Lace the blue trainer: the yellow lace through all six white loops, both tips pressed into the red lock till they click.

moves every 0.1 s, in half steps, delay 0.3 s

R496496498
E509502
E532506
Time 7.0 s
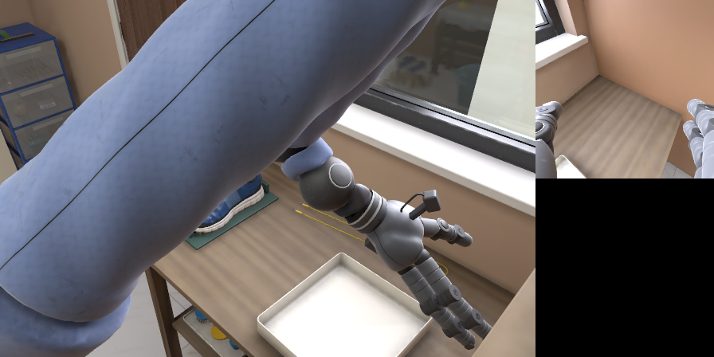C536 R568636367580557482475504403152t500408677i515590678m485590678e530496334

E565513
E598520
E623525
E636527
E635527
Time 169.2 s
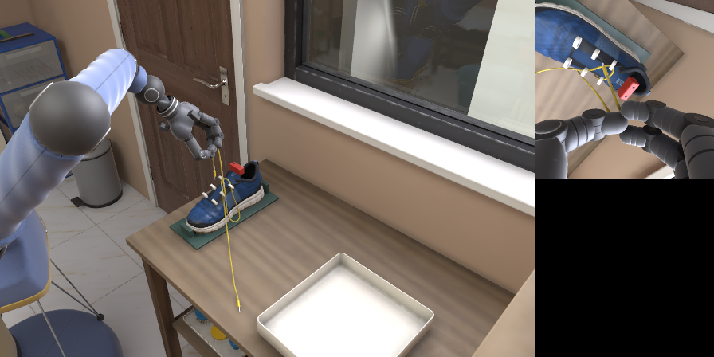C536 R456682536556581519519465592000t500492657i515505659m485505659e415588415

R496512500
R496510500
R496510498
R496508498
R494506497
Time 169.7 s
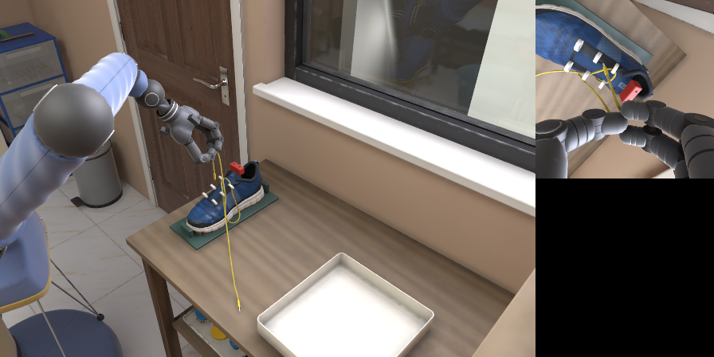C536 R456685535556581519519465592000t500492657i515505659m485505659e416589415

R494504497
R494504497
R494506499
R496506500
R498506502
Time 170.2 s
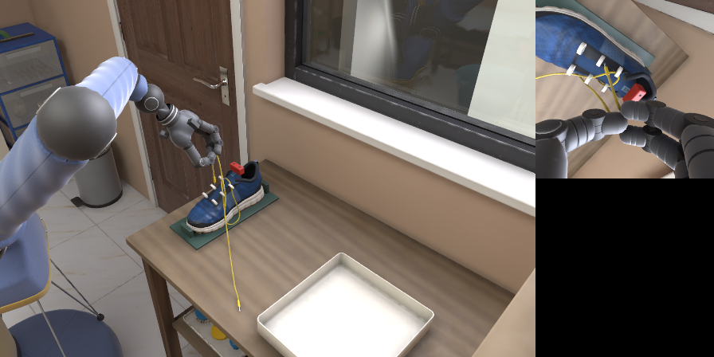C536 R455687534556581519519465592000t500492657i515505659m485505659e417590414

R498508502
R502508504e504504502
R506506505
R508504505
R508506505
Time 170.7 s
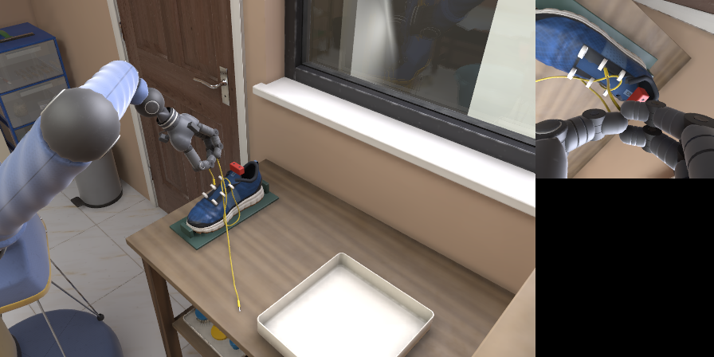C536 R455690534556581519519465592000t500492657i515505659m485505659e418591415

R508506505
R506506505
R504508500
R502510496
R503510494
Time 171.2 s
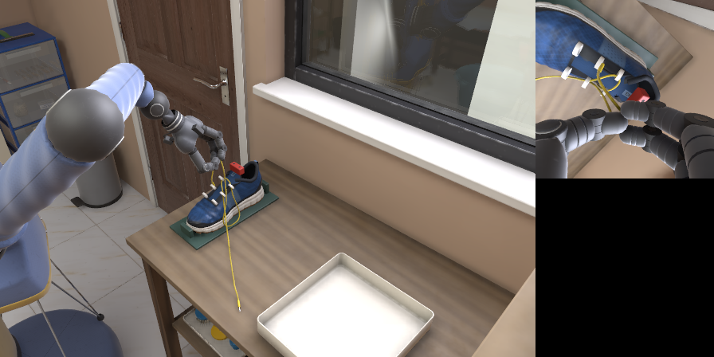C536 R458692535556581519519465592000t500492657i515505659m485505659e420592416

R502510496
R498510496
R496508496
R496508498
R496510498
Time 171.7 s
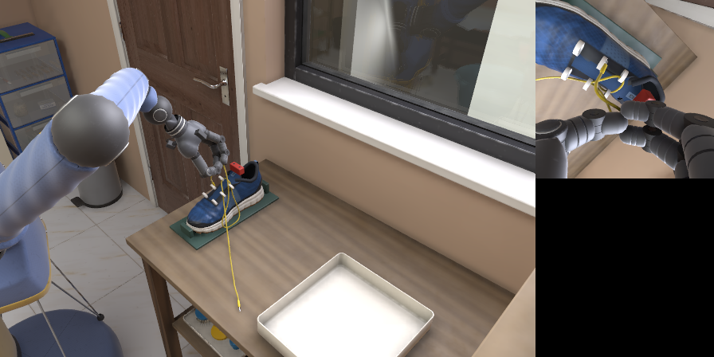C536 R459696534556581519519465592000t500492657i515505659m485505659e421594416

R496512498
R494510497
R492508497e500502498
R489504495
R487502492
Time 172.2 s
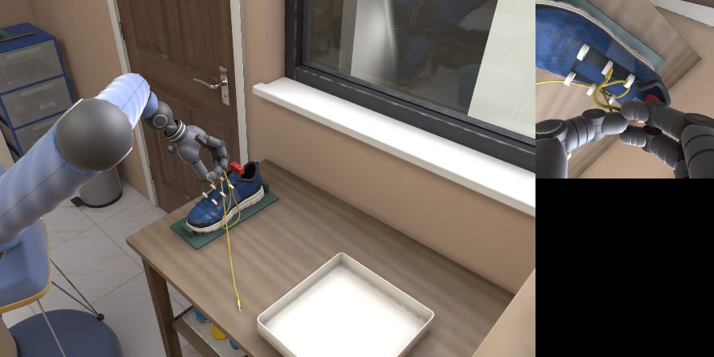C536 R459699533556581519519465592000t500492657i515505659m485505659e423596415

R489504493
R492506495
R494508497
R496510500
R498512502
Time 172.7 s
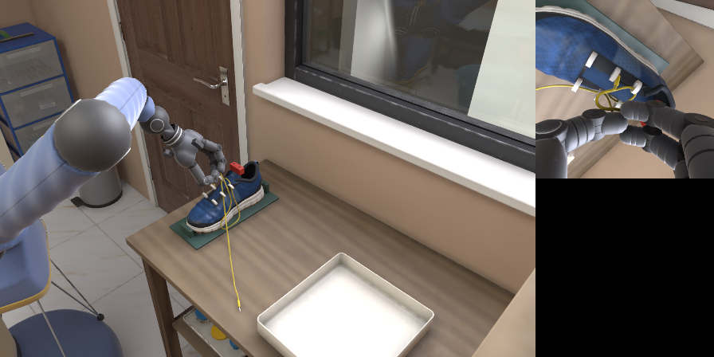C536 R457701531556580519519465592000t500492657i515505659m485505659e422596414

R504510504
R509508505
R511506505
R509506505
R507508507
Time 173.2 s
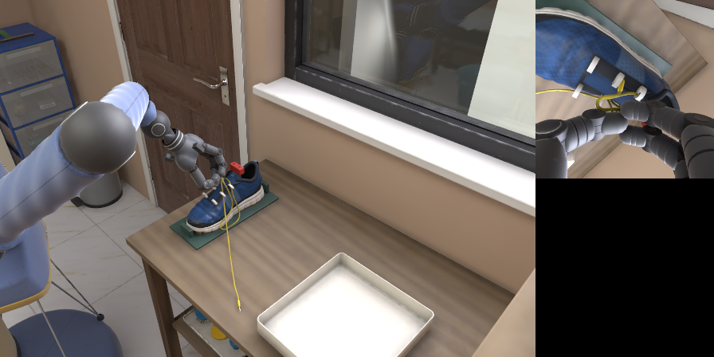C536 R457705532556581519519465592000t500492657i515505659m485505659e424598415

R507508507
R504504504
hold
hold
hold
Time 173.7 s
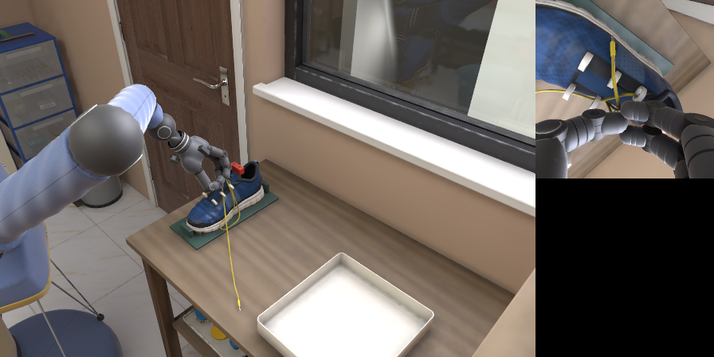C536 R461707533556581519519465592000t500492657i515505659m485505659e426600417

hold
hold
hold
hold
hold
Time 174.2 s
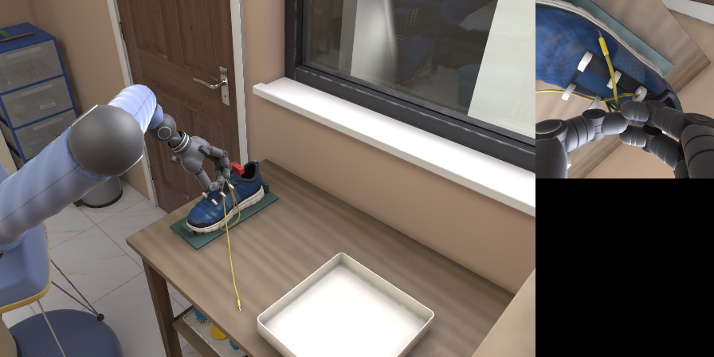C536 R461707533556581519519465592000t500492657i515505659m485505659e427600417

hold
hold
hold
hold
hold
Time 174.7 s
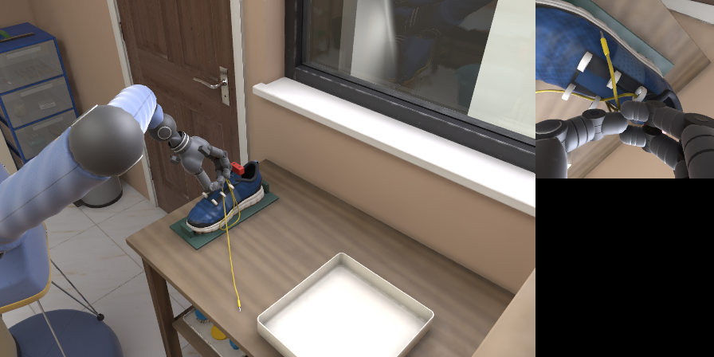C536 R461707533556581519519465592000t500492657i515505659m485505659e427600417

hold
hold
hold
hold
hold
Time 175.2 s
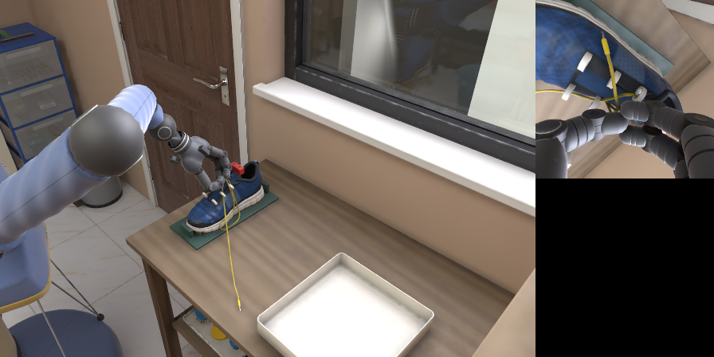C536 R461707533556581519519465592000t500492657i515505659m485505659e427600417

hold
hold
hold
hold
hold
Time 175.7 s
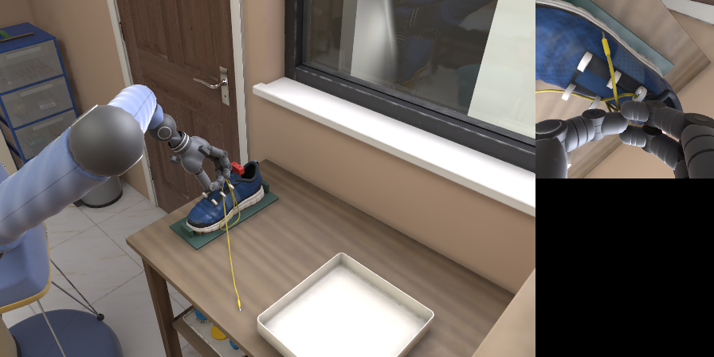C536 R461707533556581519519465592000t500492657i515505659m485505659e427600417

hold
hold
R496496504
R492492503
R487488505
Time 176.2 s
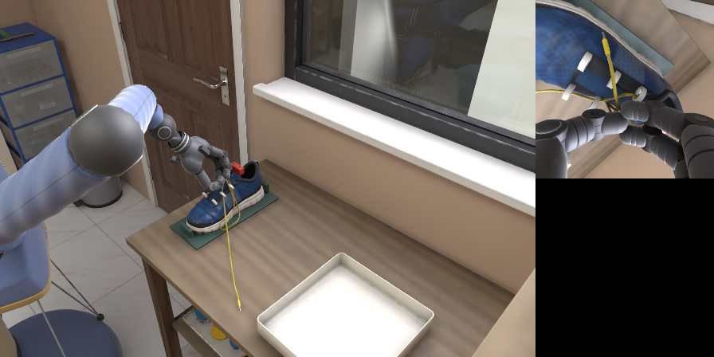C536 R461707533556581519519465592000t500492657i515505659m485505659e427600417

R483486506
R481484508e489486507
R477480507
R473474509
R473472509
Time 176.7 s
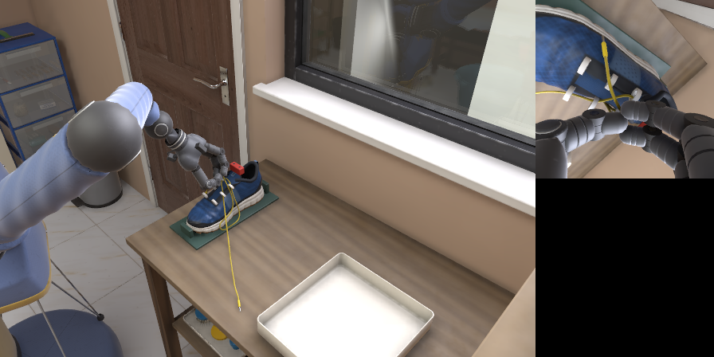C536 R458705534556581519519465592000t500492657i515505659m485505659e426598418

R475468509
R479466510
R481464508
R483464508
R491460507e483484494
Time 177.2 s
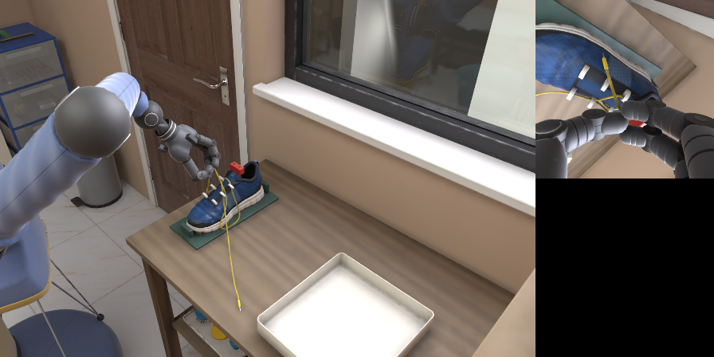C536 R452698536556580519519465592000t500492657i515505659m485505659e421593420

R498460504
R502458500
R506464499
R514472498
R521480496
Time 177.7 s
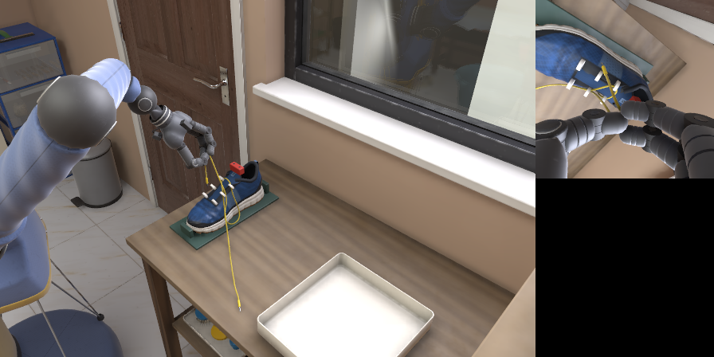C536 R450689537556581519519465592000t500492657i515505659m485505659e416588419

R521488496
R516494498
R510496499
R504496498
R500496500
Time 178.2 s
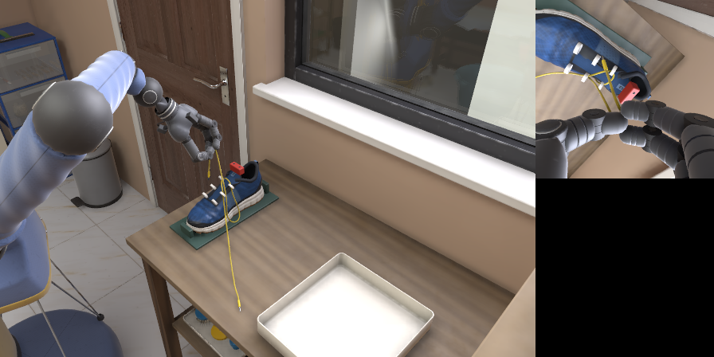C536 R455683536556581519519465592000t500492657i515505659m485505659e416588416

hold
hold
hold
hold
hold
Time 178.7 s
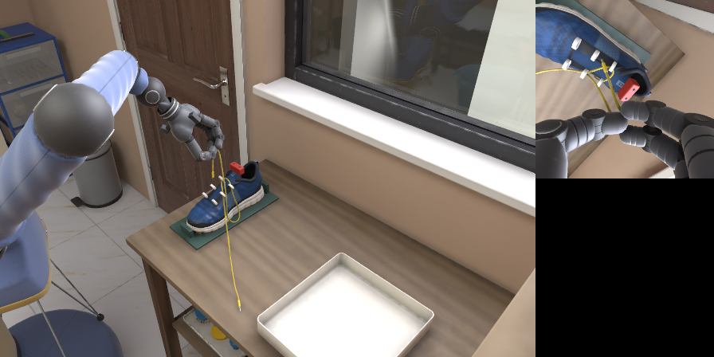C536 R456683536556581519519465592000t500492657i515505659m485505659e416589415

hold
hold
hold
hold
R496500500
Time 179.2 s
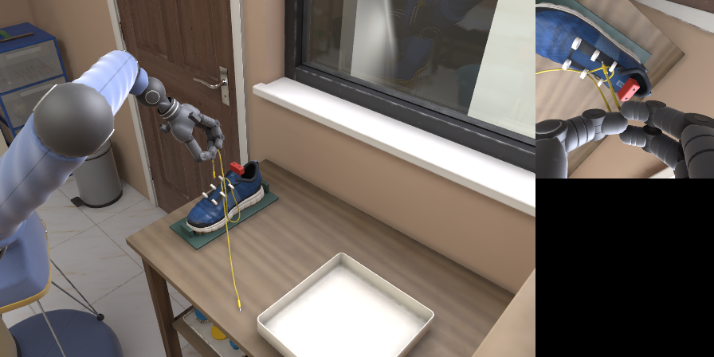C536 R456683536556581519519465592000t500492657i515505659m485505659e416589415

R496504498
R496506498
R496506498e500502496
R496506498
R494504497
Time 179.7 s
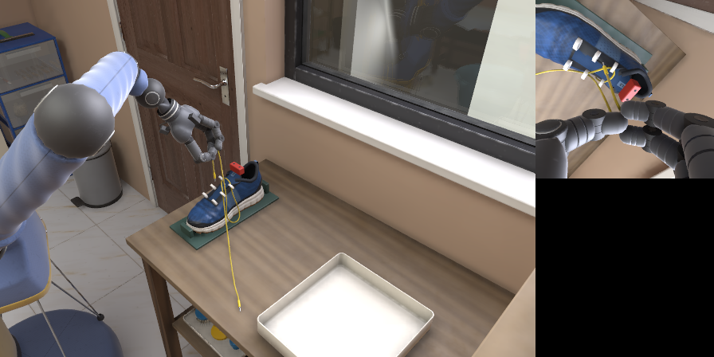C536 R456684536556581519519465592000t500492657i515505659m485505659e416589415

R494504497
R494504497
R492504497
R492504497
R496504500
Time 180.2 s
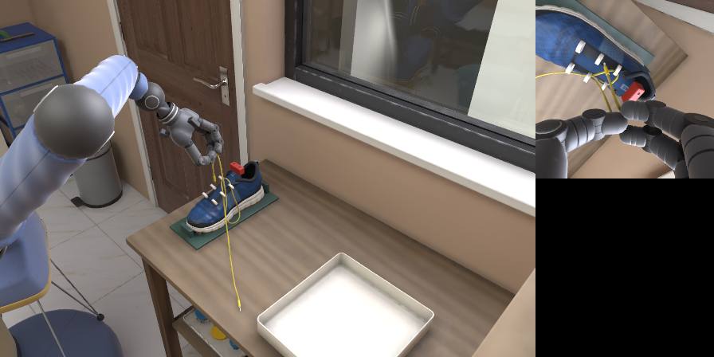C536 R456686535556581519519465592000t500492657i515505659m485505659e416590414

R498506500
R498508500
R498508502
R500508504
R503508506
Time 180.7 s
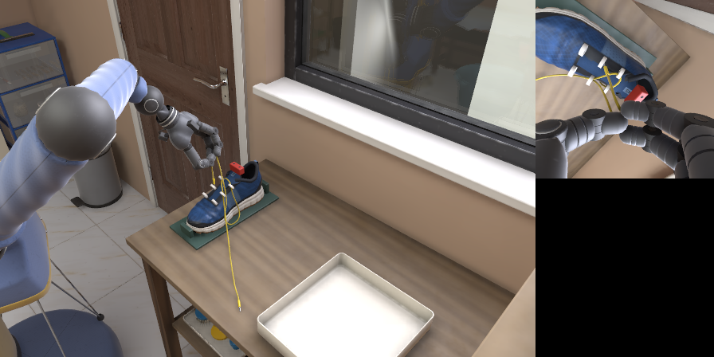C536 R455688534556581519519465592000t500492657i515505659m485505659e417590414

R507506507
R509504505
R508506503
R506506503
R504508500
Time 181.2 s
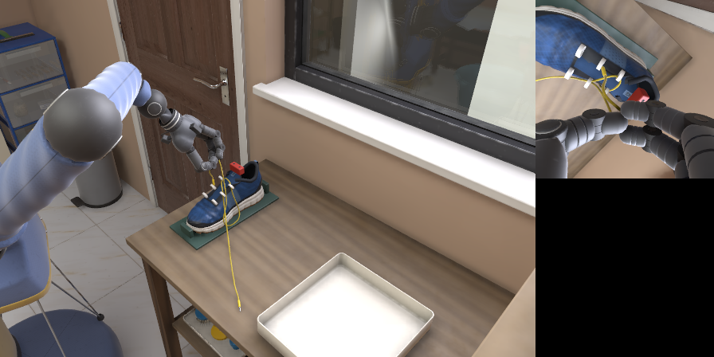C536 R457691535556581519519465592000t500492657i515505659m485505659e419592416

R502510498
R502510496
R502508496e503506494
R500504498
hold
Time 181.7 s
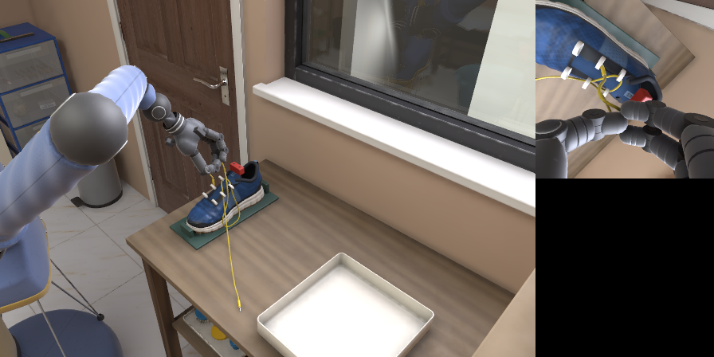C536 R459694535556581519519465592000t500492657i515505659m485505659e421594416

hold
R498492502
R496484504
R496482504
R496482504
R496484504
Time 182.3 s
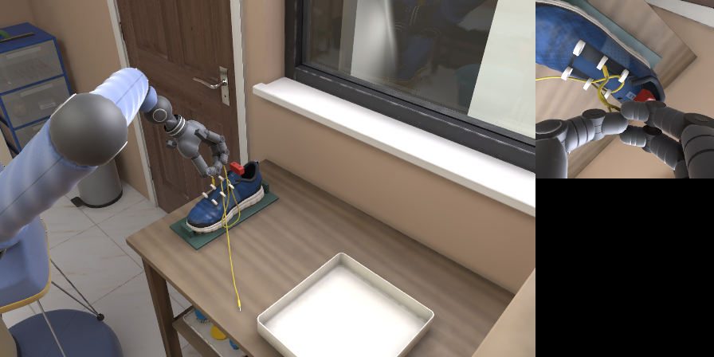C536 R459695534556581519519465592000t500492657i515505659m485505659e421594415

R496484504
R497486506
R499490506
R501492506
R501492506
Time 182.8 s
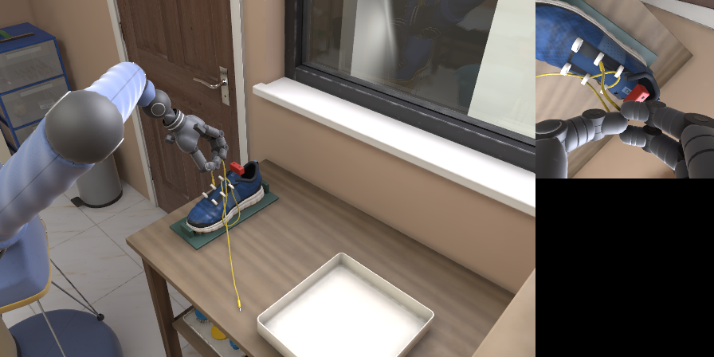C536 R459691535556581519519465592000t500492657i515505659m485505659e420592415

R500496504
R500502500
R502506500
R502506500
hold
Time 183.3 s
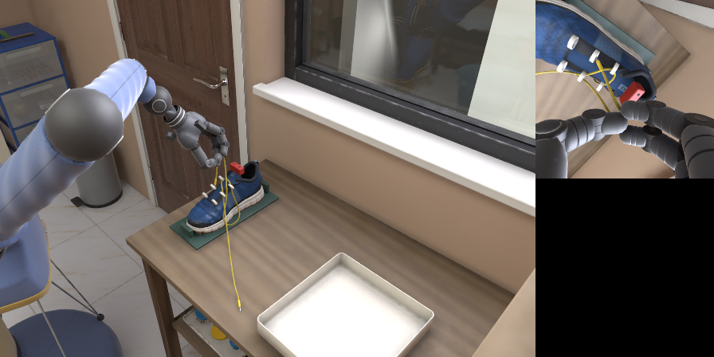C536 R459690536556581519519465592000t500492657i515505659m485505659e419592416

R496500500
R491500493
R485502488
R481502486e493500487
R481502486
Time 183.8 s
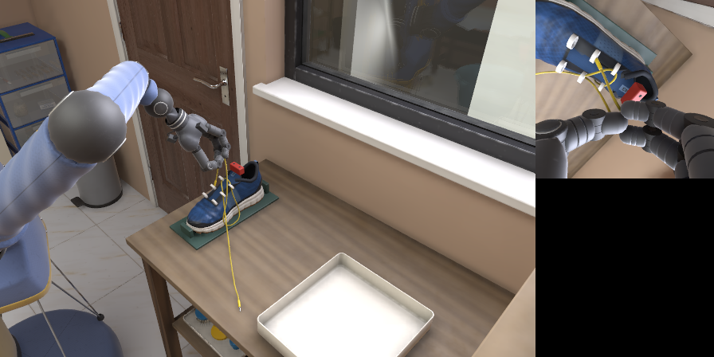C536 R460691536556581519519465592000t500492657i515505659m485505659e420593416

R481502488
R483502488
R489500493
hold
hold
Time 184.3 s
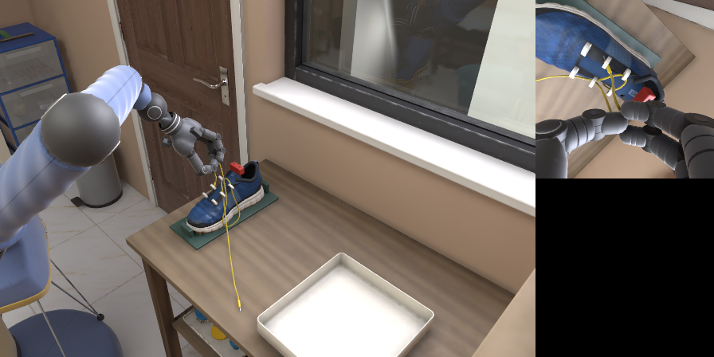C536 R456692532556580519519465592000t500492657i515505659m485505659e419593413

R496498502
R498498502
R504500500
R510502499
R514502500
R512504501
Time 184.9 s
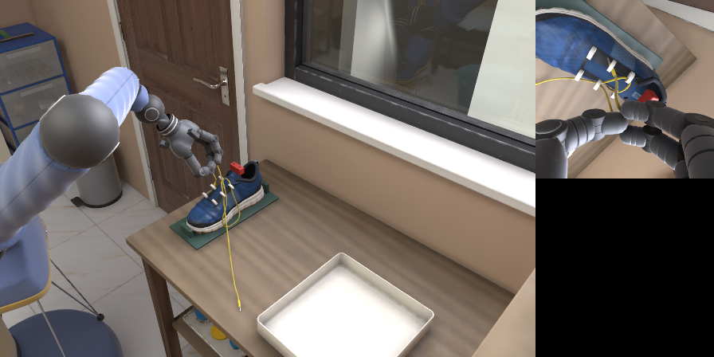C536 R455693531556581519519465592000t500492657i515505659m485505659e419593412

R510506501
R508508503
R506510505
R501510506
R497510508
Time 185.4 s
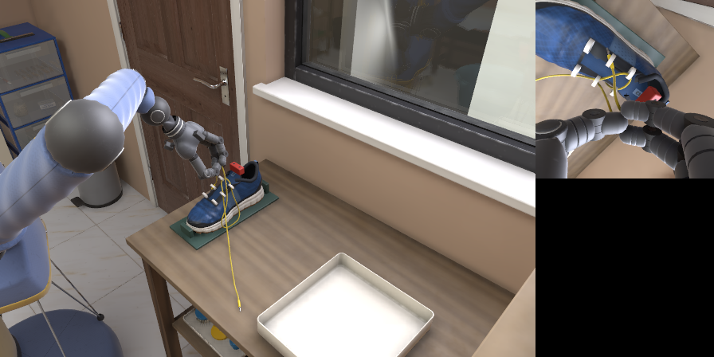C536 R459695531556581519519465592000t500492657i515505659m485505659e420595412

R493508509
R491510507
R491508505e501500506
R494504503e500500504
hold
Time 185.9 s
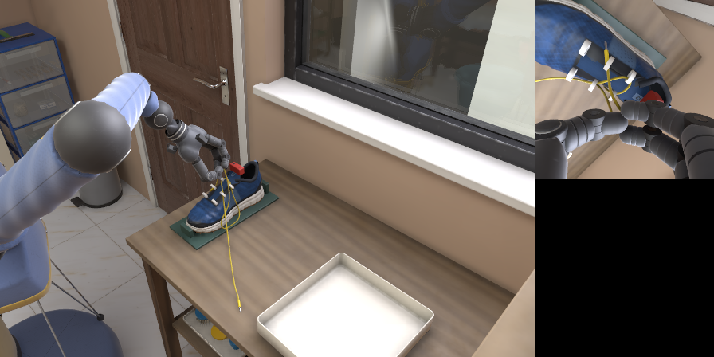C536 R460698533556581519519465592000t500492657i515505659m485505659e422596414

hold
hold
hold
R494500497
R491502495
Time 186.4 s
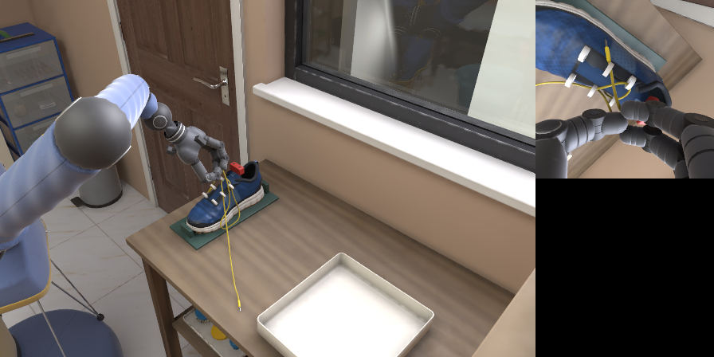C536 R459700533556581519519465592000t500492657i515505659m485505659e422596415

R489504493
R489504493
R491506495
R494508497
R496510500
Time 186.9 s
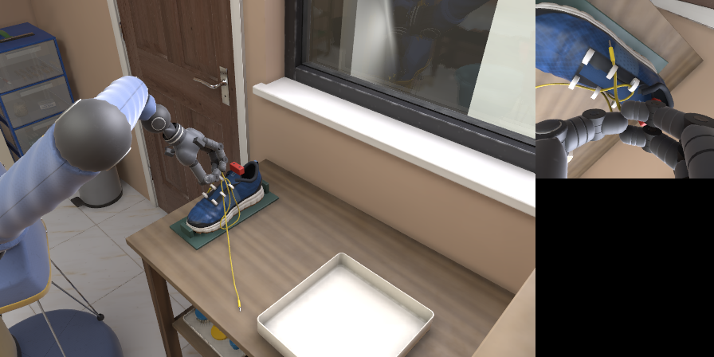C536 R458700532556581519519465592000t500492657i515505659m485505659e422596414

R498510502
R504510504
R508508505
R509508505
R509508505
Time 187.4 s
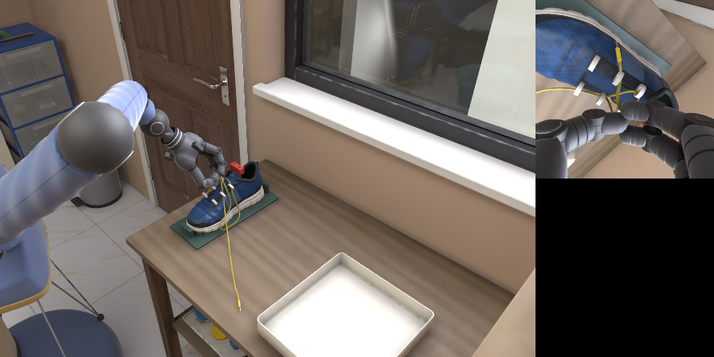C536 R457703531556581519519465592000t500492657i515505659m485505659e423597415

R507508507
R507508507
hold
hold
R496496502500500500500
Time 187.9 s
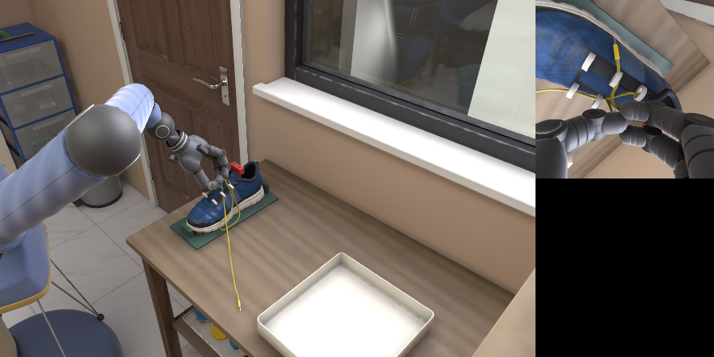C536 R460706532556581519519465592000t500492657i515505659m485505659e426599416

hold
hold
hold
hold
hold
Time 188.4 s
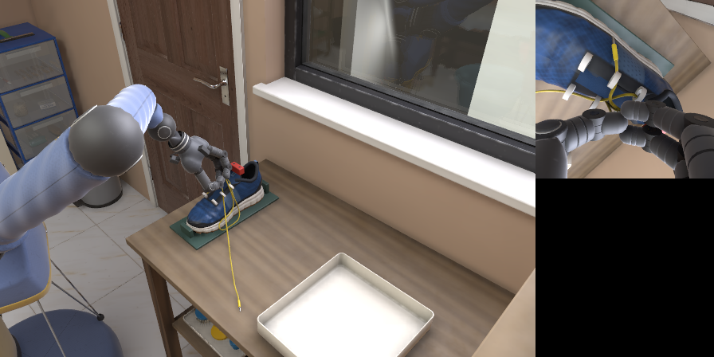C536 R460707533556581519519465592000t500492657i515505659m485505659e426600417

hold
hold
hold
hold
hold
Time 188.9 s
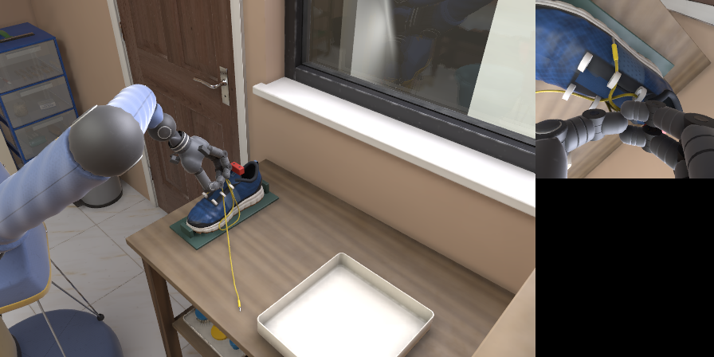C536 R460707533556581519519465592000t500492657i515505659m485505659e426600417

hold
hold
hold
hold
hold
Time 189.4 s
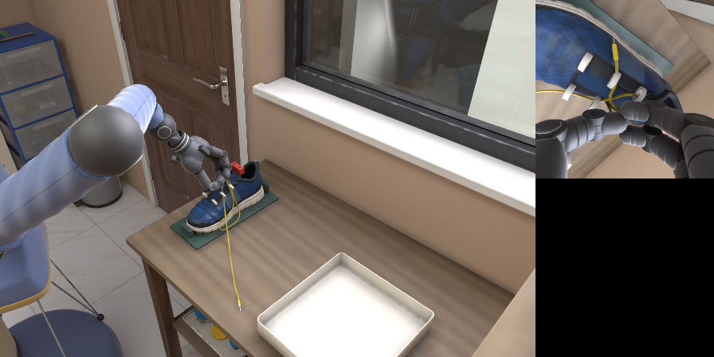C536 R460707533556581519519465592000t500492657i515505659m485505659e426600417

hold
hold
hold
Rm500496498
Rt500501498i500501499m500500499
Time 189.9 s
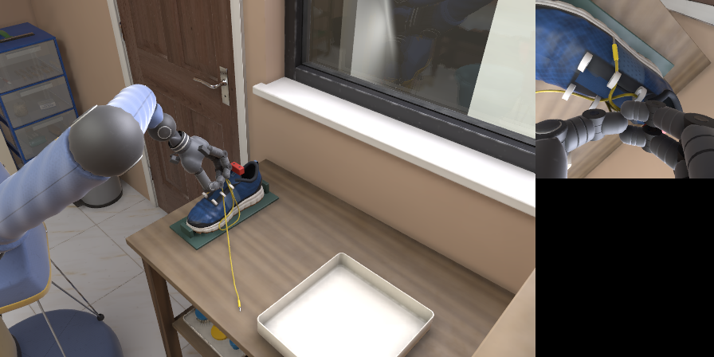C536 R460707533556581519519465592000t500492657i515505659m485505659e426600417

Rt500494501i500508501m500508501
Rt500490501i500512501m500512501
Rt500490503i500512502m500512502
Rt500494501i500507501m500507501
hold
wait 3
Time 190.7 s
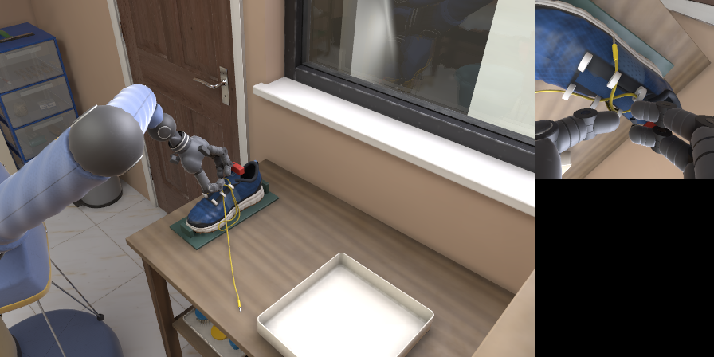C536 R460707533556581519519465592012t500482659i515517660m485517660e426600417

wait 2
R498490502t500498500i500502500m500502500
R498482500e493494493
R498478500
R498478502
R498480502
R496482502498502500500
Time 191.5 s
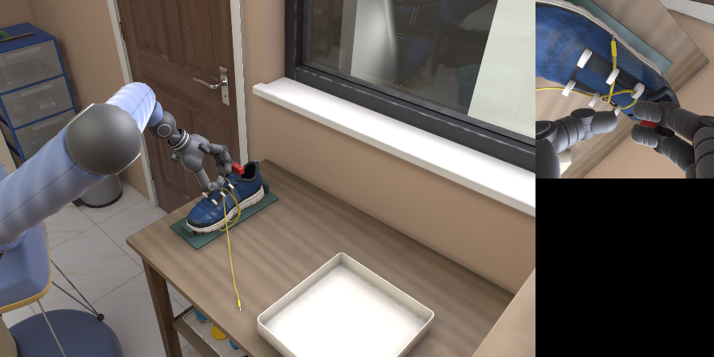C536 R461705533556581519519465592016t500480658i515519660m485519660e425599416

R487494507488510497500e504486553
R476506513481518492500e504468611
R472514517477524491500e494458642
R472514515477524489500e486460645
R474514513477522489500e478470638
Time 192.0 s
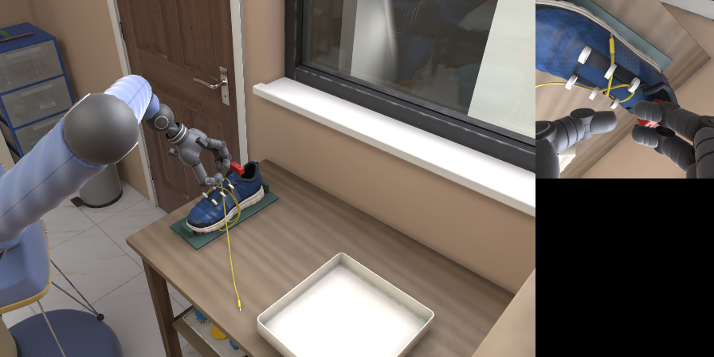C536 R459702533558581512523470592017t500480658i515519661m485519660e424596420

R475514511479520490500e464468641
R477516511479520488500e450462643
R477516511481520486500e439466646
R477516511481518488500e436476642
R479518512481518488500e434488640
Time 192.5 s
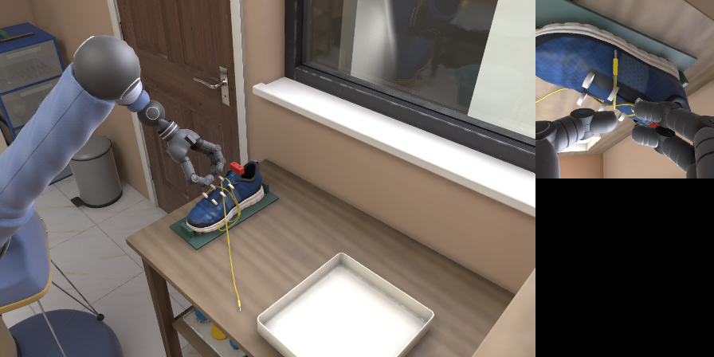C536 R453707536565575484540485591017t500480658i515519661m485519660e418585458

R481522512481518486500e432500643
R479522512482518484500e432512639
R479520512482516484500e433520633
R481520510483514486500e436526622
R485516508487512489500e449526595
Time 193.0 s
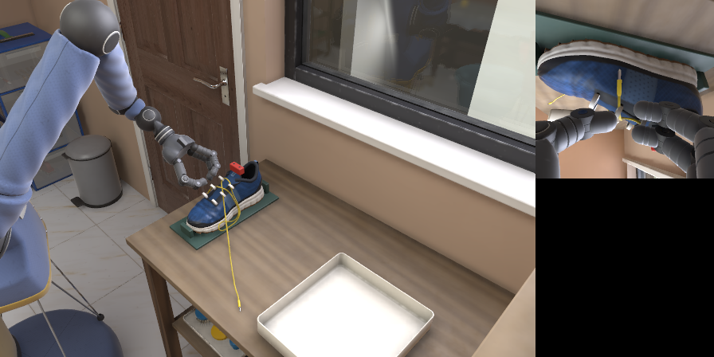C536 R448713538569561460553494584017t500480658i515519661m485519660e400579497

R491506505493506493500e474518549
hold
hold
hold
R494518497502496504500t500501500i500498499m500499499e495500506
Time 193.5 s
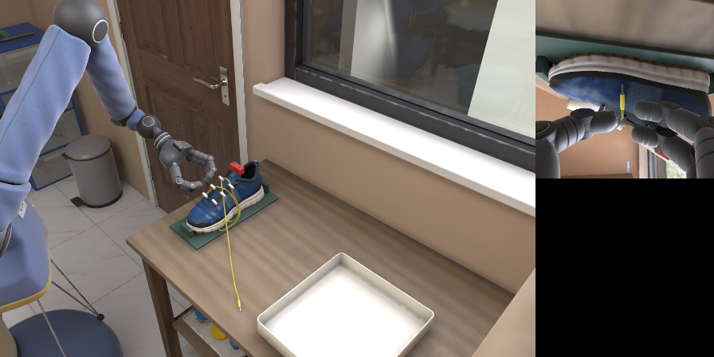C536 R444717540570548447561498579017t500480658i515519661m485519660e385584524

R492534495501492508500e500502504
R497530494501492506500i500499500m500499500e502504504
R505520492502496504500e498502504
hold
hold
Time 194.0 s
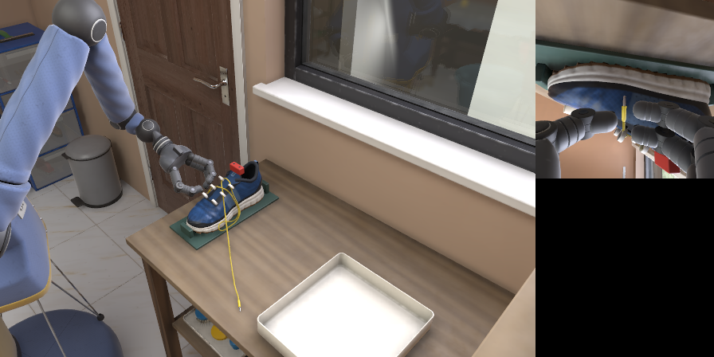C536 R444722539570551450558500581015t500480658i515518660m485519660e384584525

hold
R498498500
hold
hold
R498498500
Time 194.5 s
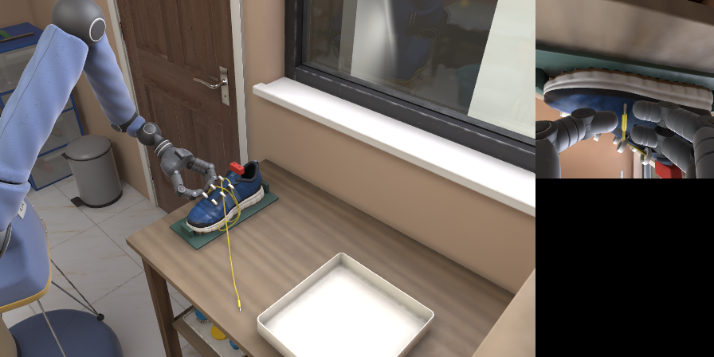C536 R445724538570552451557500582015t500481658i515518660m485518660e383584525

R500500498
R502500498
R502500498498500500500
R502500496
R502500496
R502500498
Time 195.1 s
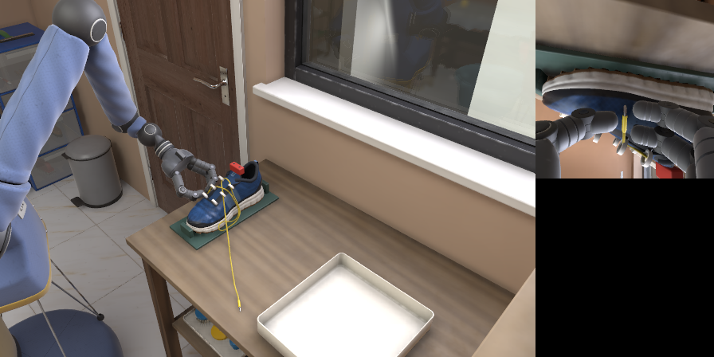C536 R445724538570552451557500582015t500481658i515518660m485518660e384584525

R498498500
hold
R498498502t500500501
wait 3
Rt500502500i500497500m500497500
R500500498t500505500i500495500m500495500
Ri500495500m500495500
Rt500504500i500495500m500495500
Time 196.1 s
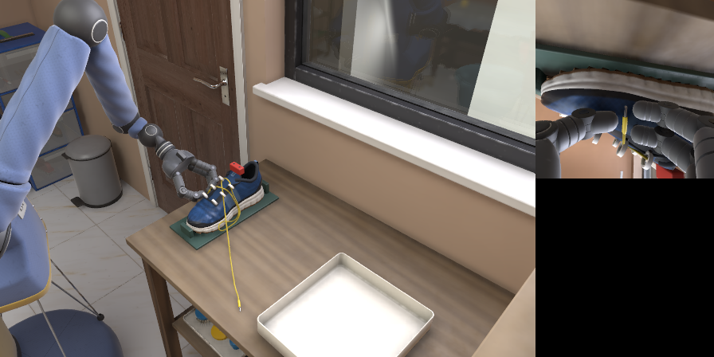C536 R446725537570552451557501582015t500481659i515518660m485518660e384585525

Rt500503501i500495500m500495500
R502500498t500503501i500495500m500495500
Rt500503501i500495500m500495500
Rt500503501
Rt500500499i500499499m500499499
